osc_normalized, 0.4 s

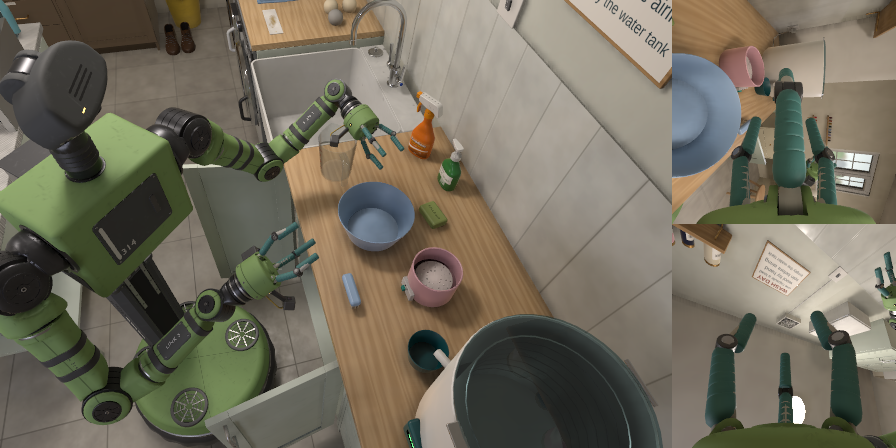R 430 140 1243, 49 75 44, -8 54 -84, 70. L 441 520 1163, 89 -41 -21, 32 21 93, 70. Camera 684 -251 1969, -25 52 -82, 87 49 4

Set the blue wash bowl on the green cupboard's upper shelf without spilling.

[-0.098, 0.193, -0.603, -0.386, 0.401, -0.103, -0.31, 0.114, 0.145, -0.258, 0.401, 0.302, -0.107, -0.31]
